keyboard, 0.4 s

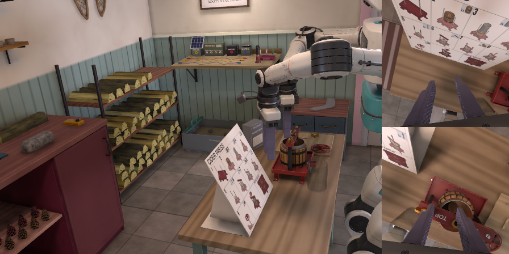R 329 606 1399, 0 100 0, 16 0 99, 46. L 209 559 1133, 0 100 0, -2 0 100, 41. Base. Camera 1445, -3 36 93, 100 9 0

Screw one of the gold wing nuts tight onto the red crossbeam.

R> d24 s18 x1
